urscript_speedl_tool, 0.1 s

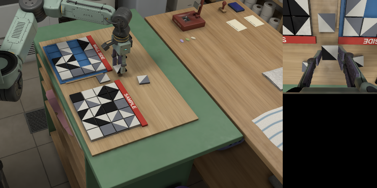R -17 1024 1200, 0 100 0, -46 0 89, 47. Base. Camera 1081, 5 70 71, 100 -8 0

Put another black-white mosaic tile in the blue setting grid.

speedl(in_tool([0.071, 0.159, -0.033, 0.00, 0.00, 0.00]), a=5)
rq_move(166)
set_base([0.000, 0.000, 0.00])
